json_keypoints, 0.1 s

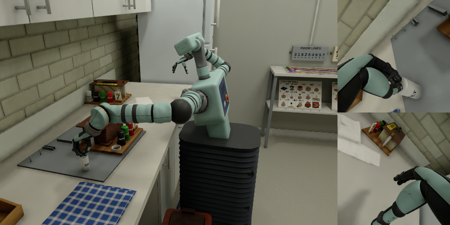R 324 -395 192, 0 0 -100, 100 0 0, 81, tips 13 -10 103, 18 89 104, 3 90 105. L 456 617 87, 1 1 -100, -96 -29 -1, 1, tips 12 -33 103, 19 -47 104, 5 -48 104. Base. Camera -150 1392 640, 28 -88 -38, -95 -30 -1
{"right": {"points": [324.0, -395.9, 312.0, 273.5, -395.3, 192.1, 374.1, -395.3, 191.9], "thumb": [12.6, -10.4, 103.3], "index": [17.8, 89.0, 104.3], "middle": [3.4, 89.6, 105.3]}, "left": {"points": [454.7, 615.8, 206.9, 445.7, 614.1, 86.8, 466.2, 620.4, 87.1], "thumb": [12.2, -33.4, 103.0], "index": [19.2, -46.7, 104.2], "middle": [5.3, -47.9, 104.3]}, "base": [0.0, 0.0, 0.000]}

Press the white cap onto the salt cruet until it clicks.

{"right": {"points": [326.4, -393.0, 313.0, 275.9, -392.7, 193.1, 376.5, -392.7, 192.9], "thumb": [12.6, -10.3, 103.3]}, "left": {"points": [456.0, 617.6, 201.0, 438.4, 613.2, 81.0, 473.2, 623.8, 81.0], "thumb": [13.2, -23.4, 106.0], "index": [21.1, -53.6, 106.1], "middle": [5.4, -51.8, 106.1]}, "base": [0.0, 0.1, 0.000]}
